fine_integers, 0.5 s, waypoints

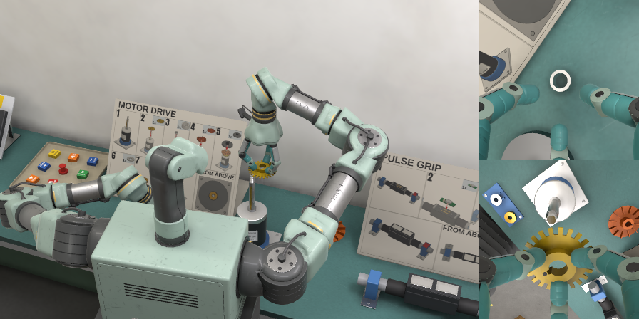R 479 -93 1116, 0 0 -100, 33 -94 0, 28, tips 0 -23 145, 19 10 145, -18 11 145. L 490 181 882, 48 -25 -84, -51 -86 -4, 44, tips 0 30 147, 26 -15 147, -26 -15 147. Base. Camera -916 -350 2258, 76 17 -62, 22 -98 -1
47917,-9348,111624,-30973,-5229,45,2777,0,-2307,14543,1878,1042,14501,-1825,1062,14498,49020,18104,88183,28007,-7805,8380,4378,0,3032,14655,2573,-1480,14676,-2570,-1480,14676,0,0,0

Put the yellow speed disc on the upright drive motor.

49484,-6073,109394,-30536,-7458,49,1287,0,-1388,14155,596,413,13901,-615,361,13897,49025,18120,88167,28011,-7812,8373,4426,0,2953,14720,2598,-1505,14685,-2596,-1504,14685,7,-13,-2
